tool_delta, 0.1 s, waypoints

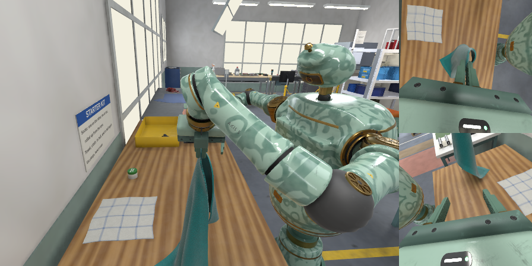R 68 427 888, -9 51 -86, -99 -1 10, 77. L 10 258 521, 1 89 46, 100 0 -3, 4. Base. Camera 1518, 1 36 93, 100 -2 0

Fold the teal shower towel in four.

R501499499501503500500 L509504490499496502498 B500500500
